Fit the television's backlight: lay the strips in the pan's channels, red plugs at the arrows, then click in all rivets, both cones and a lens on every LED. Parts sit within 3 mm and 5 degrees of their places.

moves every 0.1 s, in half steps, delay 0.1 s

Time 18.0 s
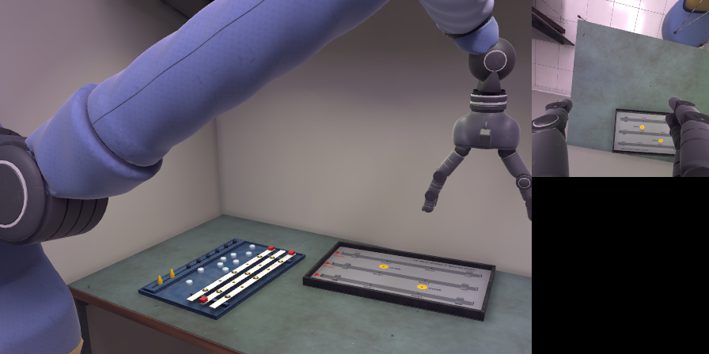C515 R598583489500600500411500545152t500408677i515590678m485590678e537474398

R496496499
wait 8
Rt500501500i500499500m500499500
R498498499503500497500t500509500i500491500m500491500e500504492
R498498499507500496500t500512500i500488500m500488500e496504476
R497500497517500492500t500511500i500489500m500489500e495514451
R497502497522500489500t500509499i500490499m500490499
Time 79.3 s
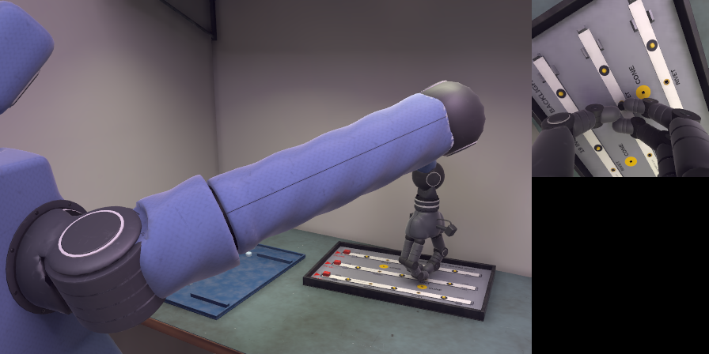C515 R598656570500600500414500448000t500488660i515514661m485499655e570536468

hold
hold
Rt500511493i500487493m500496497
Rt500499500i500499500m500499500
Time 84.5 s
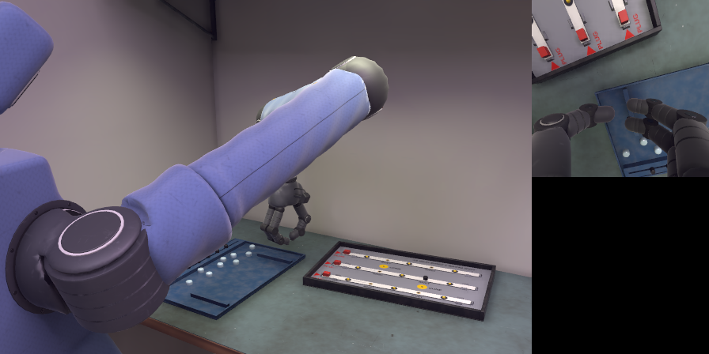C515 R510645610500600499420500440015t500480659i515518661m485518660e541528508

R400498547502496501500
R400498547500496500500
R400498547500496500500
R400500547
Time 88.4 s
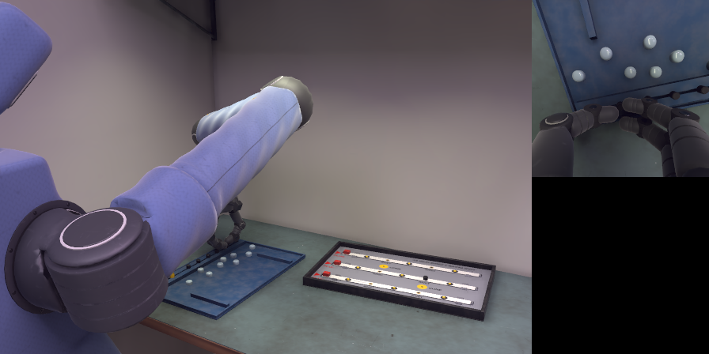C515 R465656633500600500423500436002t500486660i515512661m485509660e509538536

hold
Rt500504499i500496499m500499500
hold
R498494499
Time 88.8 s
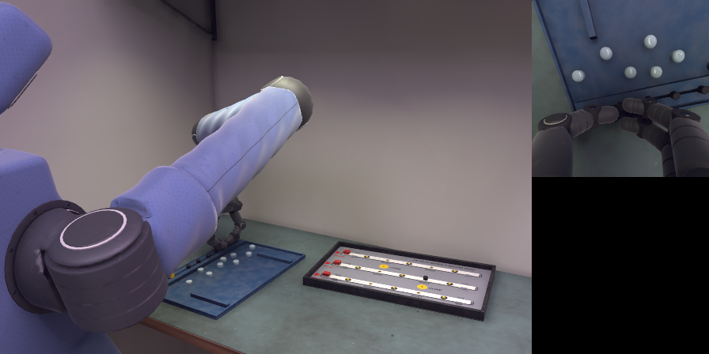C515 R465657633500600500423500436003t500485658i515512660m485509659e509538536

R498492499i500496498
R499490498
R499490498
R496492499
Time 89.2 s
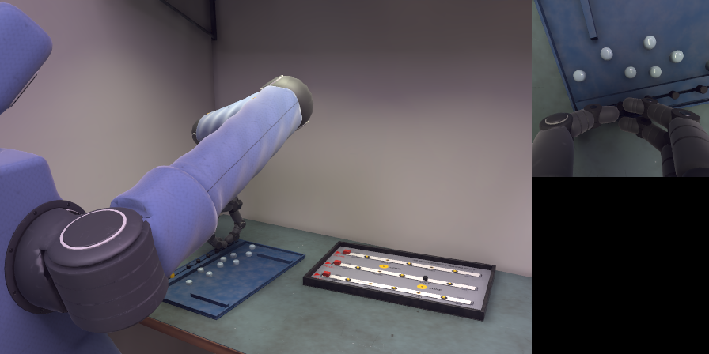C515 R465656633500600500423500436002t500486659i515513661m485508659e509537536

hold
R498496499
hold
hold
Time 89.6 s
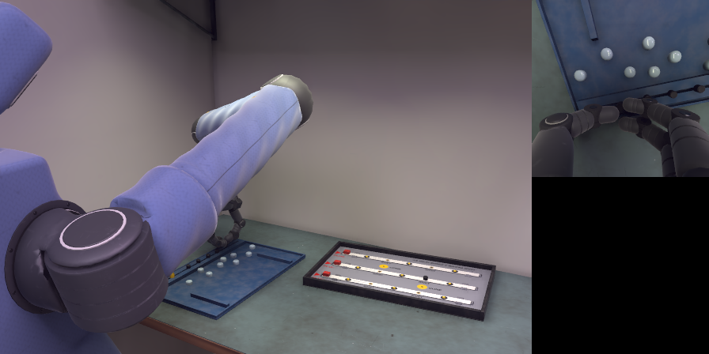C515 R465655633500600500423500436002t500486659i515513661m485508659e509537536

hold
R496494499t500504497i500494496m500498499
R499486498t500505497i500493496
R501474496i500492496m500497499
R508466494
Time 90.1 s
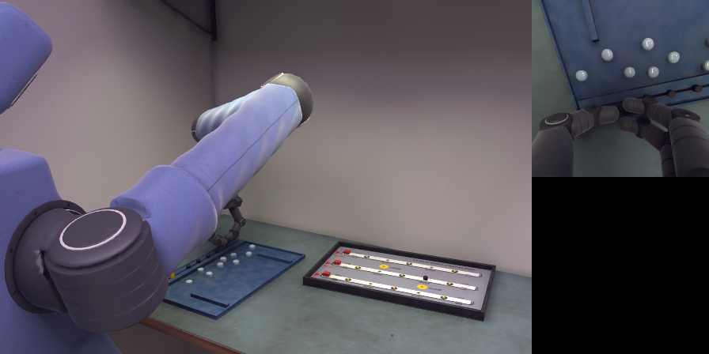C515 R465654633500600500423500436001t500486659i515513661m485507659e509536536

R531462484e517476484
R557462472500498500500
R578468466
R588482460
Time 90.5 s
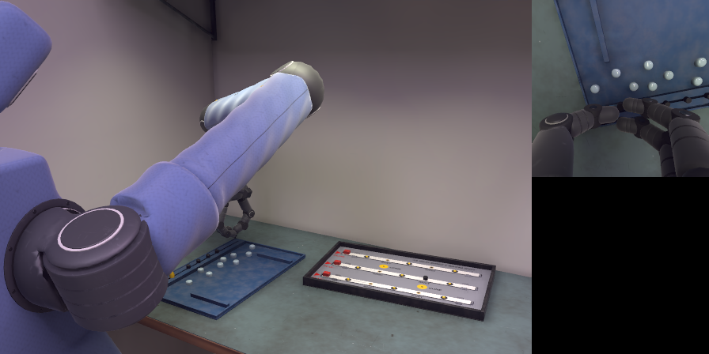C515 R472646629500600500423500436000t500486659i515513661m485505658e515530531

R591490457
R593492457e556492455
R590496459498498499500
R591498457
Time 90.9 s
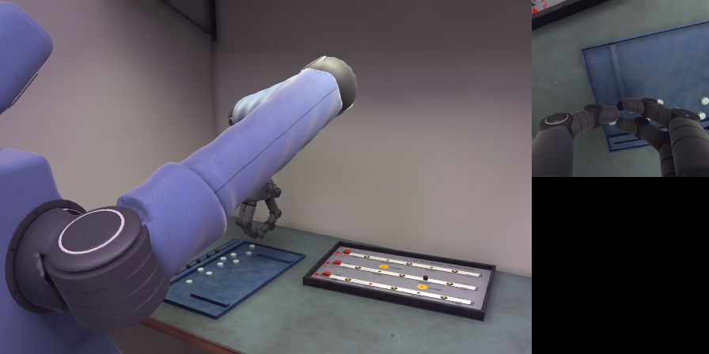C515 R495644619500600500424500435000t500486659i515513661m485505658e529528519

R593498457
R593496457
R593496457e544498454
R591496457e542498453
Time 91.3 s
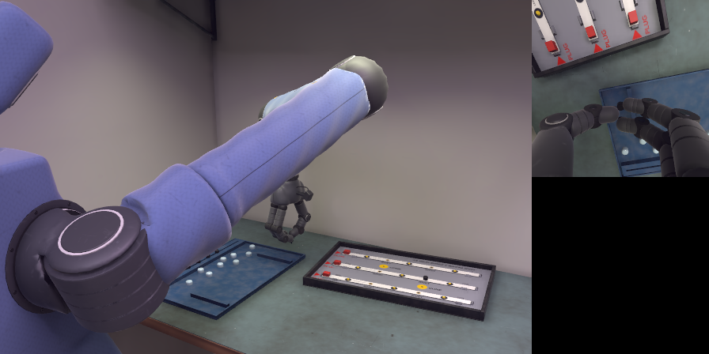C515 R516644609499600500424500435000t500486659i515513661m485505658e541527508

R591496457501498498500e542502453
R593498457e540506453
R593498457e537508456
R591498457e532504459
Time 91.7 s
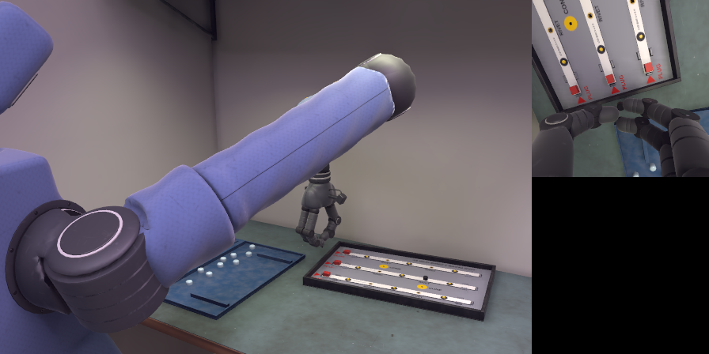C515 R537644600500600500425500434000t500486659i515513661m485505658e551526496

R590496459500498500500
R591500457
R591506457
R585514461
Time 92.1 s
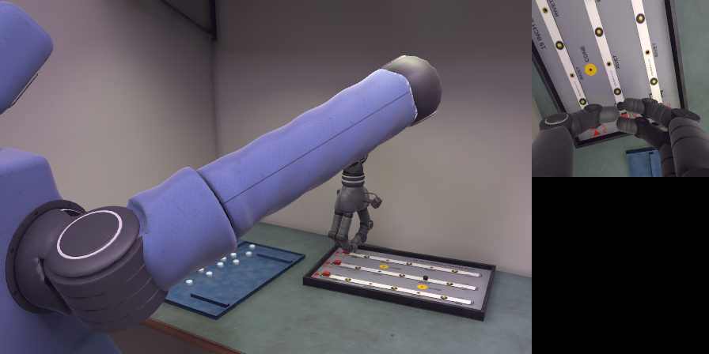C515 R558645590499600501425500433000t500486659i515513661m485505658e559527484

R564524470
R543532479e509518496
R520530489e504520507
R503522497e503522511
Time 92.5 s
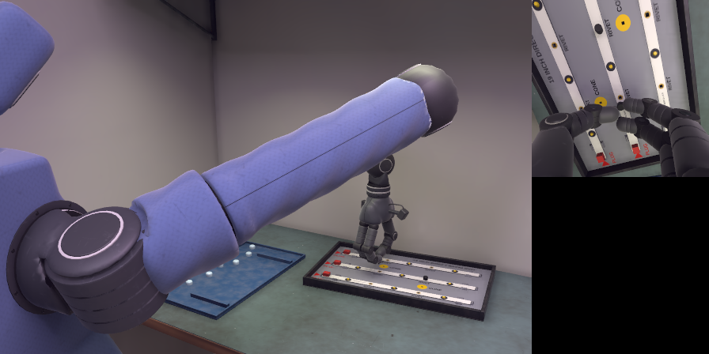C515 R571651584499600500425500433000t500486659i515513661m485505658e563530479

R499512498e501516511
R498500499
hold
hold
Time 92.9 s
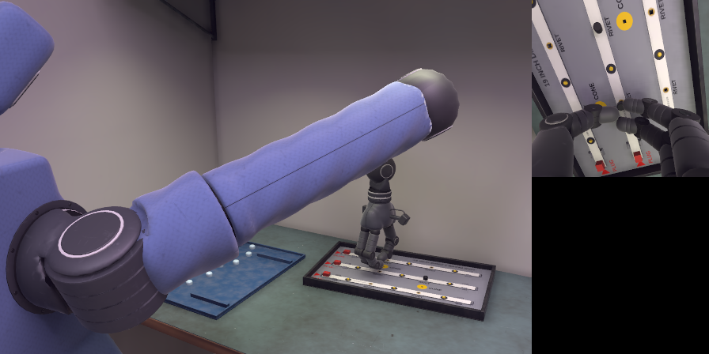C515 R572654584500600500425500433000t500486659i515513661m485505658e564532479

hold
Rt500505498i500491495
hold
hold
R496502499
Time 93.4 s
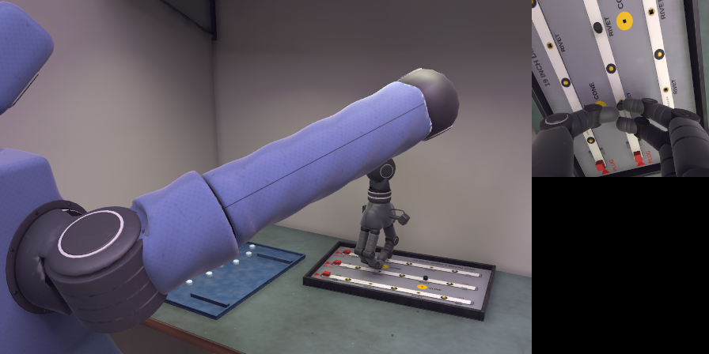C515 R571654584500600500425500433000t500486659i515512661m485505658e564532479

R494506498
R494506498
R496504499
hold
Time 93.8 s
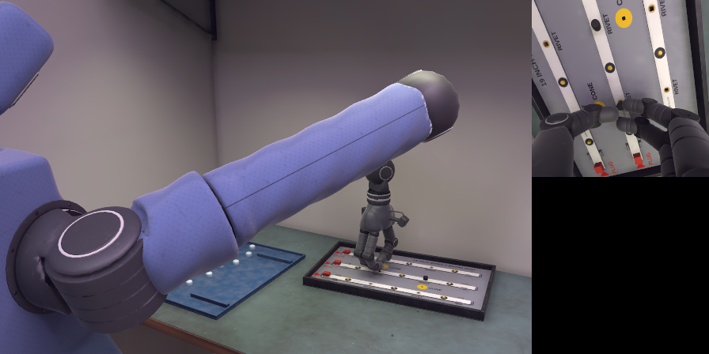C515 R571655584500600500425500433000t500486660i515512661m485505658e564533479

hold
R500500500t500507496i500490495m500499499
Rt500514491i500485491m500494496
Rt500520485i500480487m500488492
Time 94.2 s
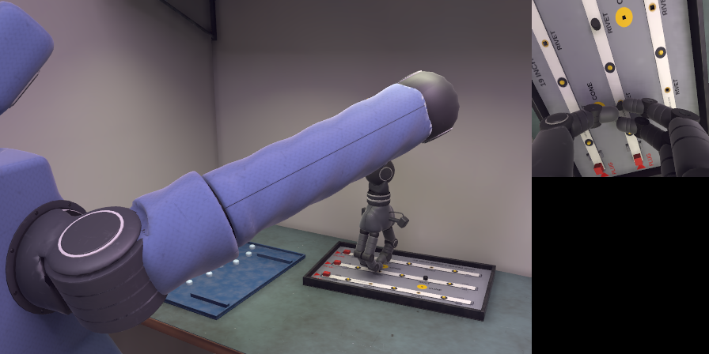C515 R571655584500600500425500433000t500486660i515512660m485505658e564533479

hold
R500498500t500521485i500478487m500492496
hold
Rm500493496
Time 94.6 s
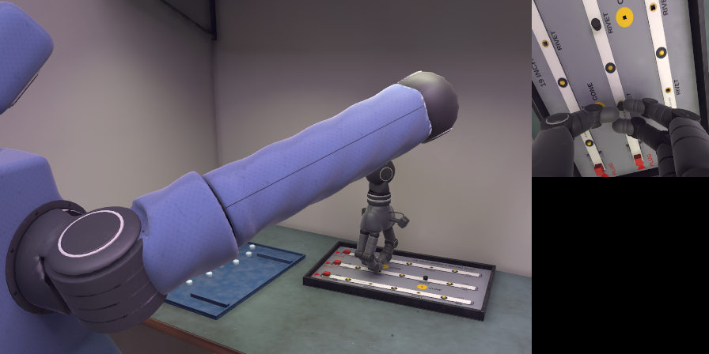C515 R571655584500600500425500433000t500487659i515513661m485499655e564533479

Rt500521485i500476486m500492495
hold
R498500499
hold
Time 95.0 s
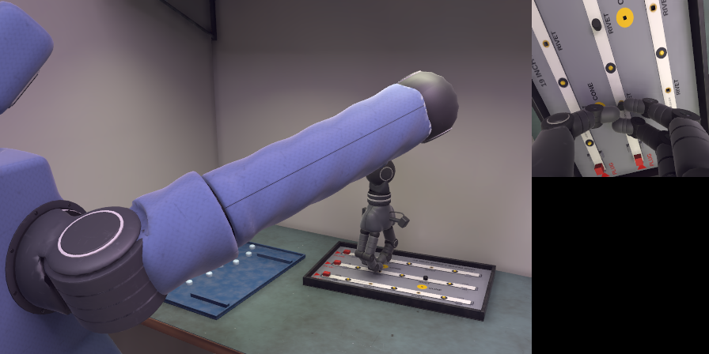C515 R571655584500600500425500433000t500488660i515514661m485499655e564533479

hold
R498502499
R498506499
R498510499
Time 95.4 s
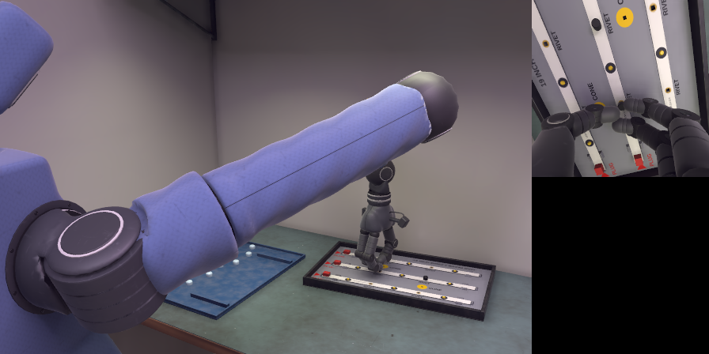C515 R571655584500600500425500434000t500488660i515514662m485499656e564533479

R498512499
R498512499
hold
R498504499
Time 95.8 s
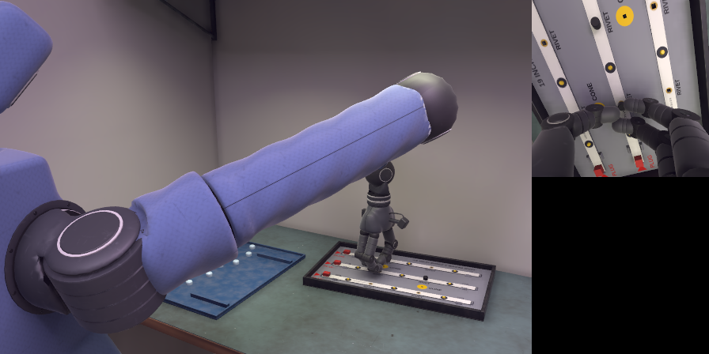C515 R571656584500600500425500434000t500488659i515514661m485499655e564534480

R499496498t500520486i500474483
Rt500520486i500479486m500492495
R495492495t500521485i500482489
R496492499500500500500t500511493i500495498m500496499
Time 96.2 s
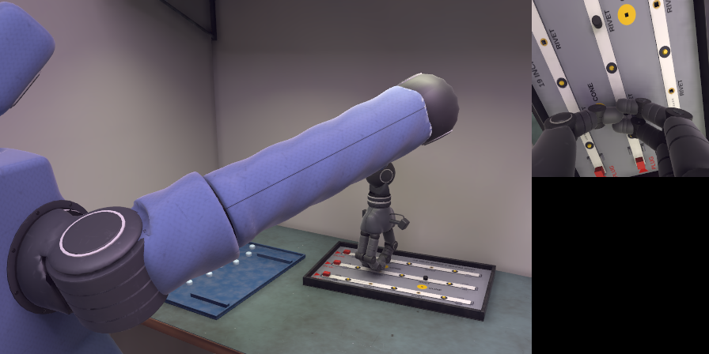C515 R572657585500600500425500433000t500492657i515503657m485499655e564534479

Rt500510494i500495499
R498498499t500509495i500496499m500497500
Rt500507495i500498499m500499500
Rt500504498i500500501m500502502
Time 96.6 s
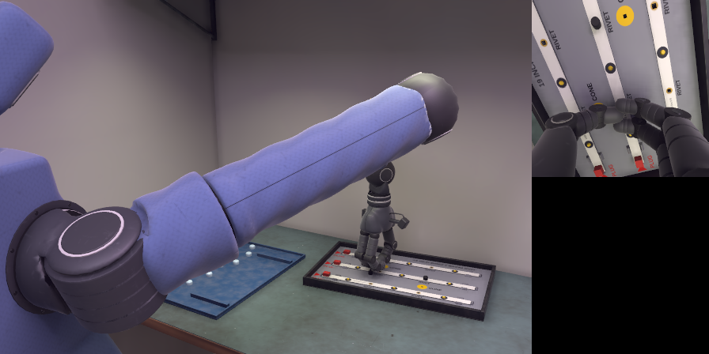C515 R571656584500600500425500433000t500493658i515502657m485501656e564534479

Rt500503498i500501501
Rt500505497i500499500m500500501
Rt500502498i500501500m500502502
Rt500501499i500501501m500503502
Rt500499499i500502501m500504502
Ri500502501
Rt500499499i500503501m500504502
Ri500502501m500502502
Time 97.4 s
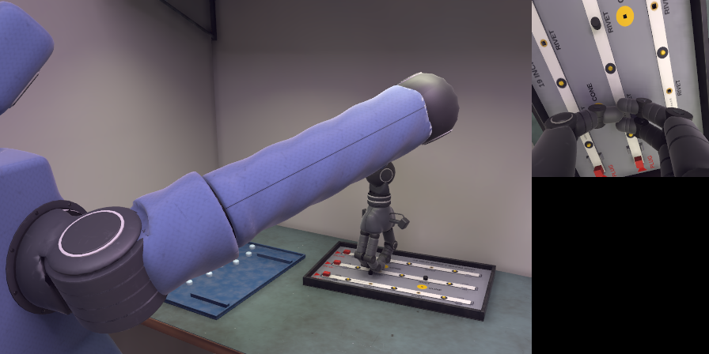C515 R571656584500600500425500433000t500492659i515504659m485505658e564534479

Rt500501499i500501500m500501501
hold
Rt500499500i500502500m500502500
Rt500493501i500507501m500507501
R498492499t500489501i500511501m500511501
R498488499i500510501
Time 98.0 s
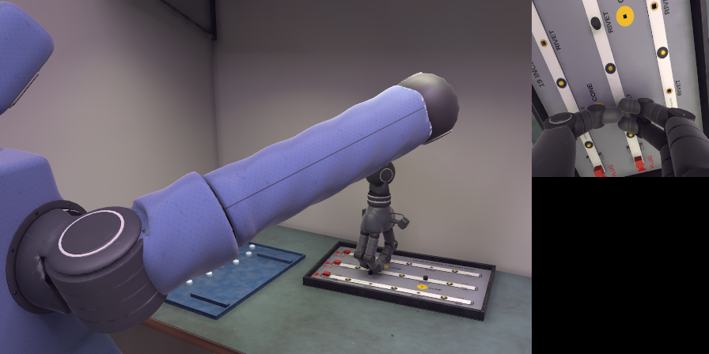C515 R571656584500600500425500433000t500490658i515508659m485508660e564534479

R496488499t500494500
R496488499m500503500
hold
hold
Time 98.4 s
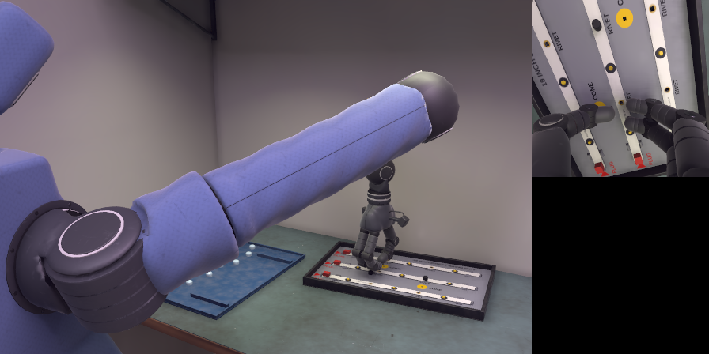C515 R571655584500600500425500433014t500481659i515518660m485518660e564533479

hold
hold
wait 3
R498484499
R494470500
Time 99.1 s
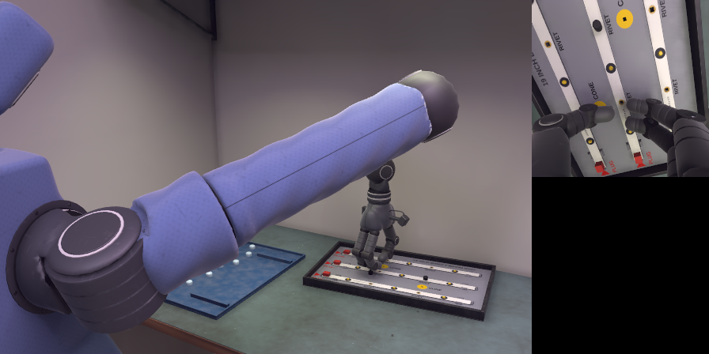C515 R571654584500600500425500433015t500480659i515518660m485518660e564533479

R473460507
R448460515
R423470524
R404480532e472490542
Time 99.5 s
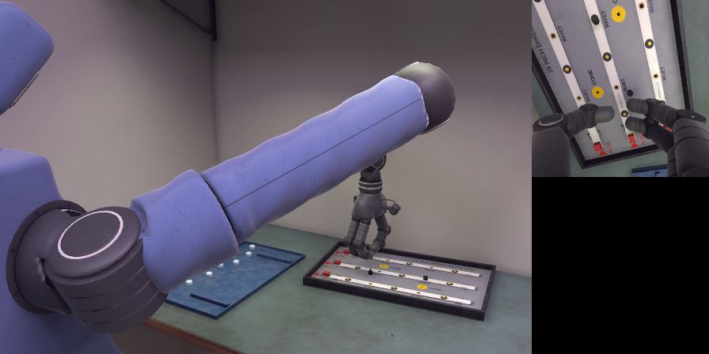C515 R564647587500600501425500433015t500480659i515518660m485518660e562529480

R395490533e468492547
R395494533500502500500
R395496533
R397496534
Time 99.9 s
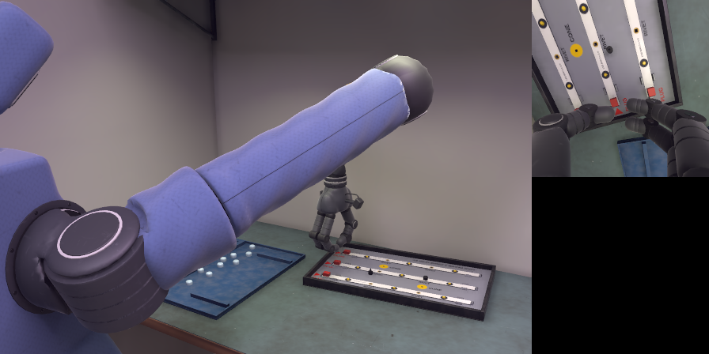C515 R541645595500600500425500434015t500480659i515518660m485518660e556527488

R396498531e462504554
R396496531500502500500e458500555
R395496535e455504556
R397496534
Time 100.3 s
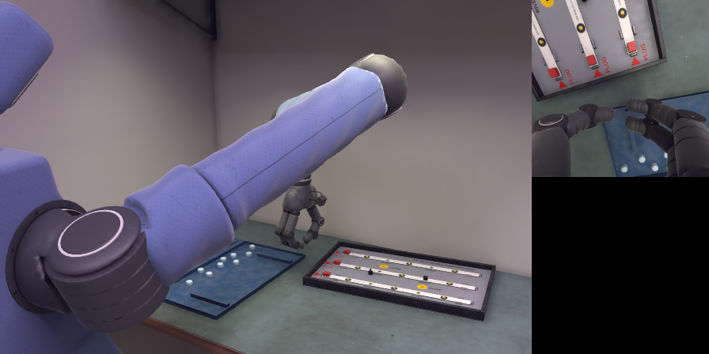C515 R519645603501600500424500435015t500480659i515518660m485518660e548526499

R395498533
R395498533
R395498533500502500500e445508555
R397496534e441504554
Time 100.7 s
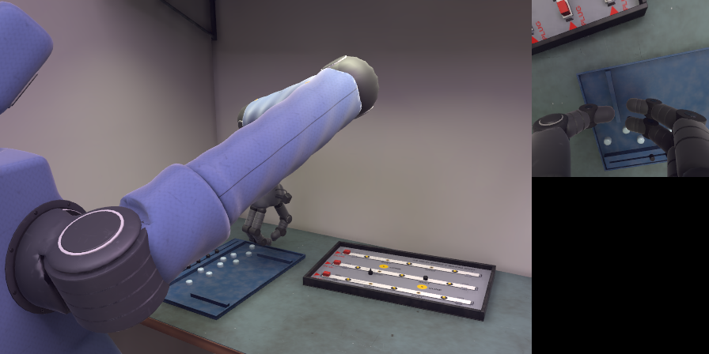C515 R496645611500600500424500435015t500480659i515518660m485518660e538527511

R395496533e439508554
R395498533e438512553
R397502534e436516553
R404508532e437518549
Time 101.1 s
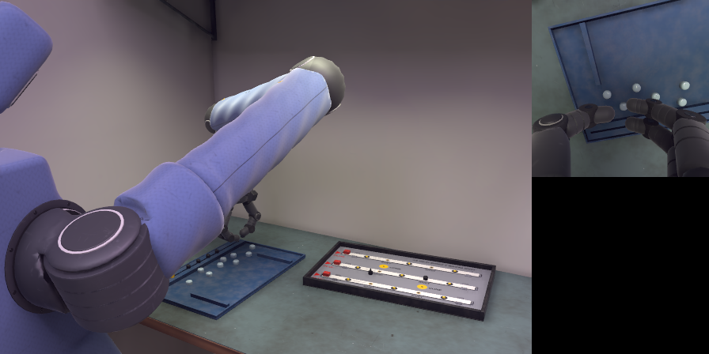C515 R474645619500600500424500435015t500480659i515518660m485518660e524528523

R423518524e450522540
R445526518e464526532
R471528508
R489526501
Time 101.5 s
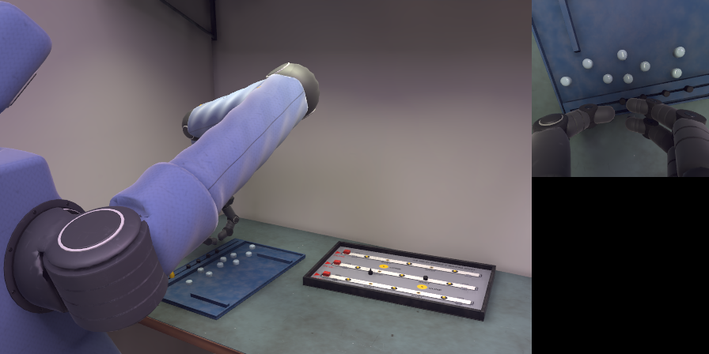C515 R459650624500600499424500435015t500480659i515518660m485518660e512531532

R501512498
hold
hold
R496498499
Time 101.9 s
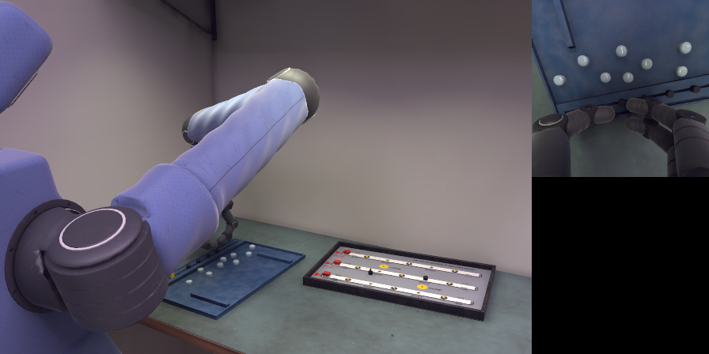C515 R459653624500600500424500435015t500480659i515518660m485518660e512534533

hold
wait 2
R497504497
R497510497
R497514497
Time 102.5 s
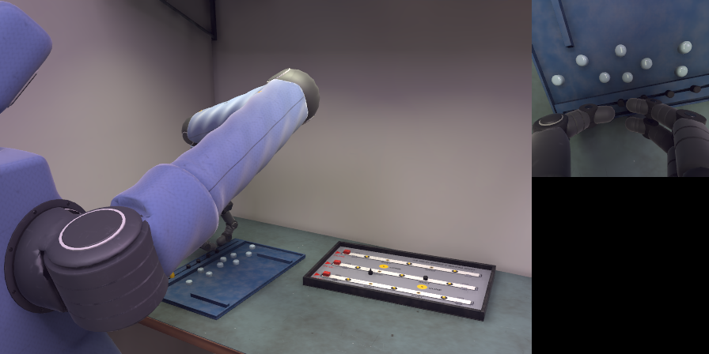C515 R458654624500600500424500435015t500480659i515518660m485518660e512534533

R497514497
hold
R498500499
hold
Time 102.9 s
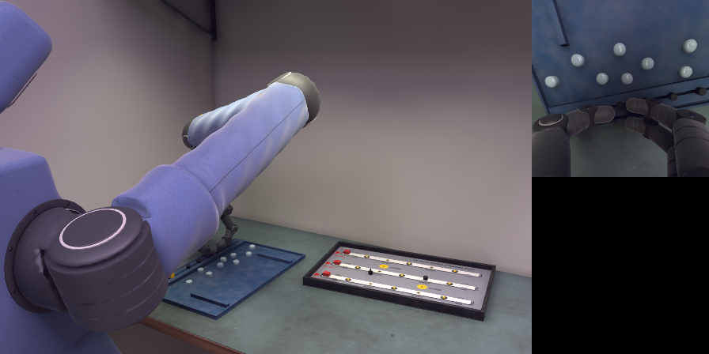C515 R458656623500600500424500435015t500480659i515517660m485518660e513536534

Ri500501500
hold
hold
hold
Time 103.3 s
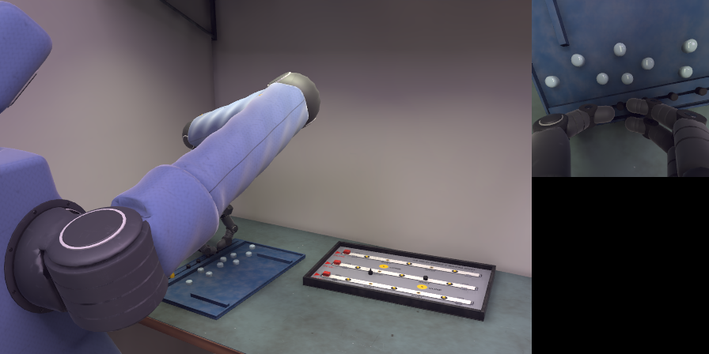C515 R458656623500600500424500435015t500480659i515518660m485518660e513536534

hold
hold
R498498499i500501501
hold
hold
hold
R498500499
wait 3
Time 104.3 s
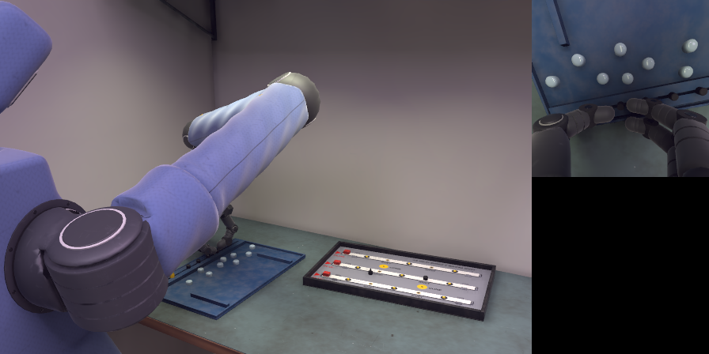C515 R458657623500600500424500435016t500480659i515518660m485518660e513536534

hold
R498498499
hold
R498500499
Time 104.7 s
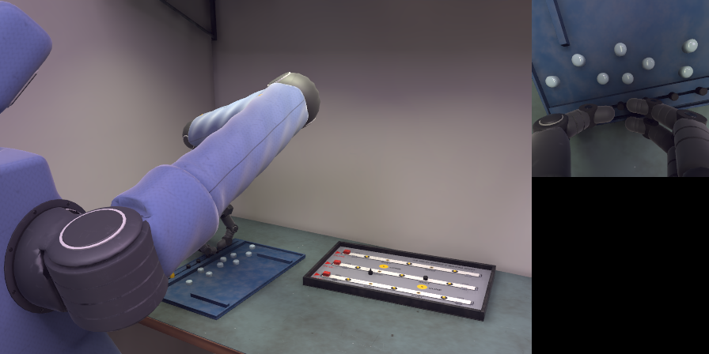C515 R459656624500600500424500435016t500480659i515518660m485518660e513536534

hold
hold
hold
Rt500505500i500495500m500495500
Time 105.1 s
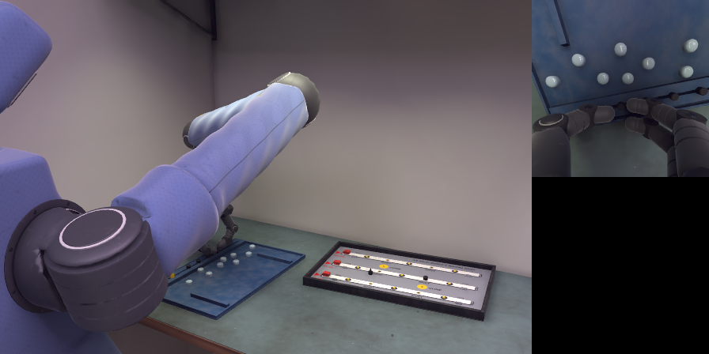C515 R459657624500600500424500435016t500480659i515518660m485518660e513536534

hold
Rt500505500i500495500m500495500
Rt500504500i500495500m500495500
Rt500503500i500495500m500495500
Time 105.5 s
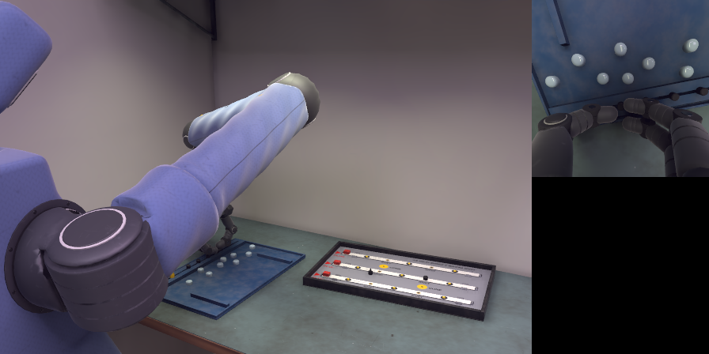C515 R459657624500600500424500435006t500485659i515513660m485514660e513536534

Rt500503500i500495500m500495500
Rt500500499i500499499m500499499
Rt500502498i500498498m500499499
Ri500497497
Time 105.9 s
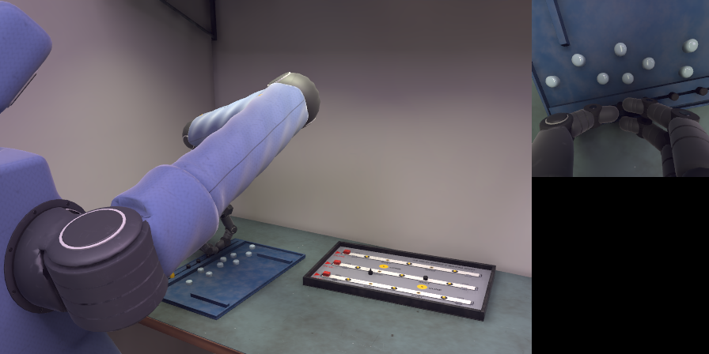C515 R459657624500600500424500435003t500486659i515512661m485509660e513536534

Rt500503498i500496498m500498499
hold
hold
R497496497
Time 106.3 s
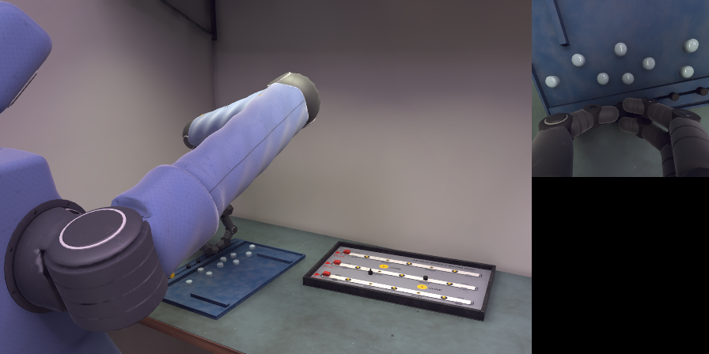C515 R459657624500600500424500435002t500486659i515513660m485508659e513536534

R497492497
R498490499
R498490499
R498492499
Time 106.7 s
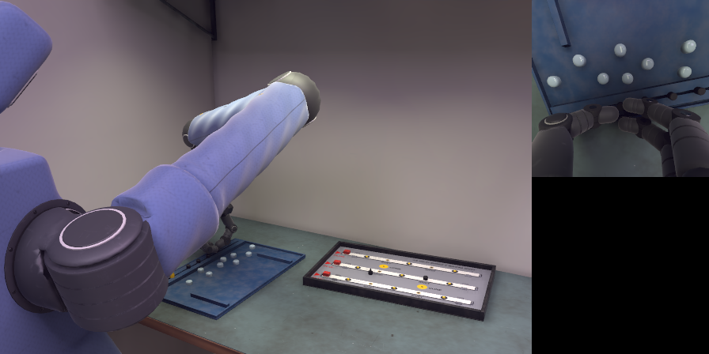C515 R459656623500600500424500435002t500486659i515513660m485508659e513535534

hold
hold
hold
R496494499t500505497i500494497m500499499
R498486499m500498499
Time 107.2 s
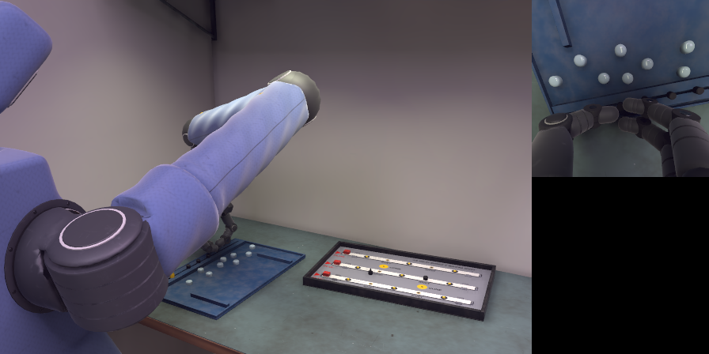C515 R459655623500600500424500435002t500486658i515513660m485508659e513535534

R501474498
R510466494500502500500i500493497
R536462489t500505498
R564462485500502500500e535478470
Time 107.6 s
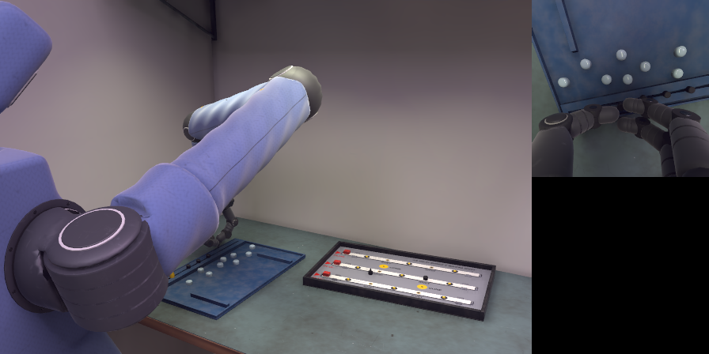C515 R461650623500600500423500436001t500486658i515513661m485506658e514533532

R584470480500504500500e548482461
R594480476500504500500e552492461
R598488475498506499500i500491496m500499500e552498461
R600494476498508499500e552502461
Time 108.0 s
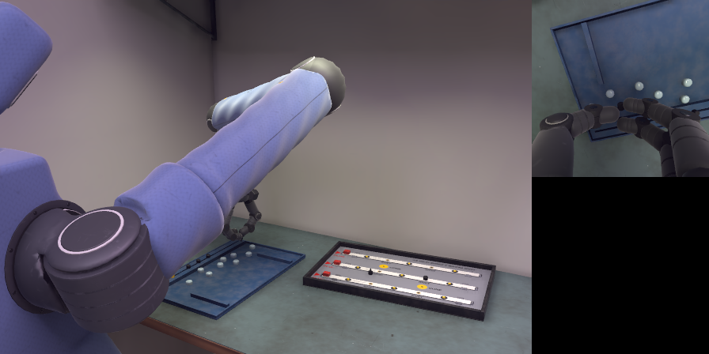C515 R480644618500600500422500438000t500487659i515513661m485506658e524528523

R600498476500510500500e552506461
R600498476500510500500
R598498475501508498500
R598496475501508498500
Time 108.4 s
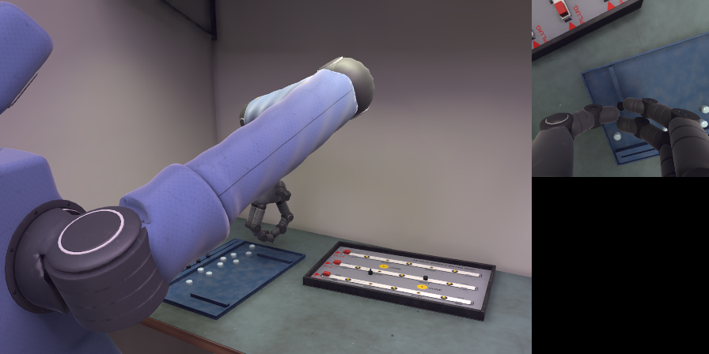C515 R503644613499600500417499444000t500487659i515513662m485505658e536528513

R598496475500510500500e539508465
R600496478498510499500e532504467
R600496478499510498500e529506469
R598496475501510498500e532510467
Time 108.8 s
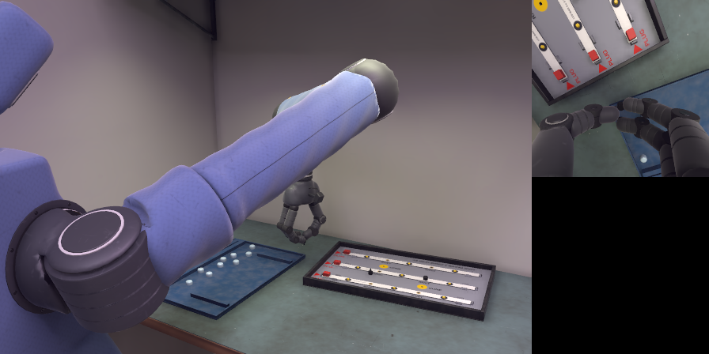C515 R523644608499600500414499449000t500487659i515513662m485505658e545529504

R598498475501510498500e529510469
R598496475501508498500e526510474
R600496476501508498500e523510477
R600498476500510500500
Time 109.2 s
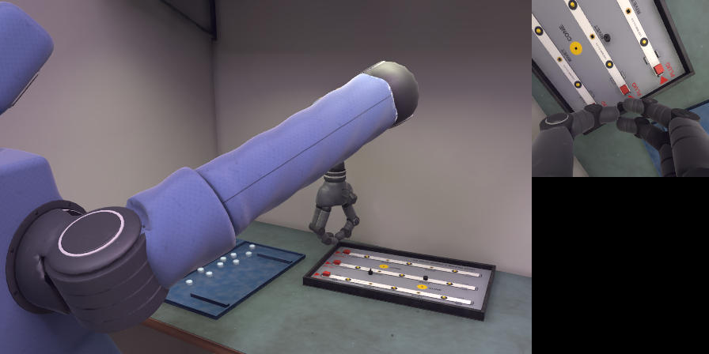C515 R548644602500600500410500456000t500487659i515513662m485505658e552529496

R600498476500510500500i500491494
R598498475499510498500
R598496477501508498500
R598494477501508498500e510514492
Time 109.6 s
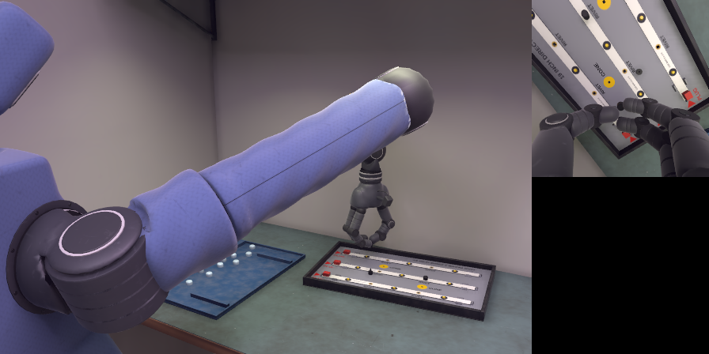C515 R570644597499600500407499463000t500487659i515513661m485505658e557532490

R600496476501508498500e506514500
R598498477501508498500e503516505
R598506477501506498500
R591512479501504498500
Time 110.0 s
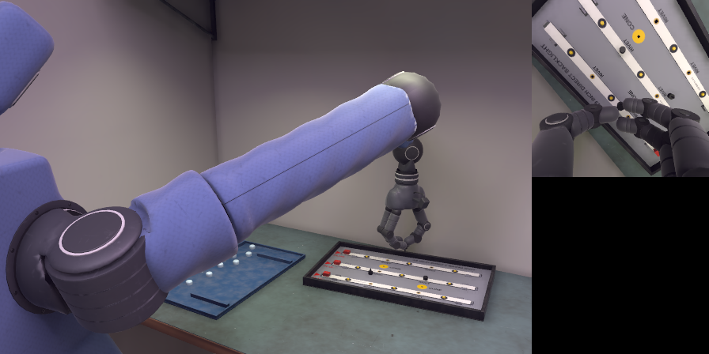C515 R593645591499600500405499468000t500486659i515513661m485505658e559534488

R571524482
R545532488
R523530492
R503524497
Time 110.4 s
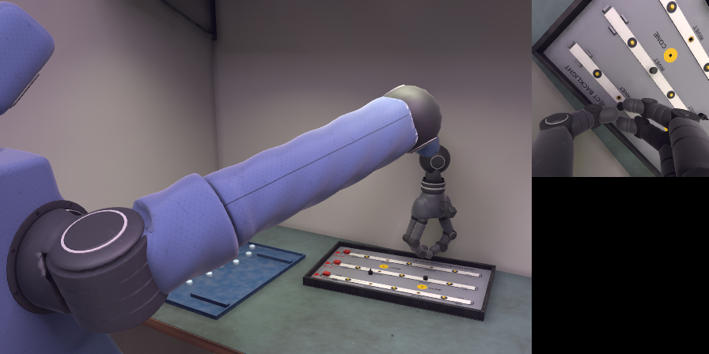C515 R608651588499600500405499469000t500486659i515513661m485505658e560540489

R496512499501502498500
hold
hold
hold
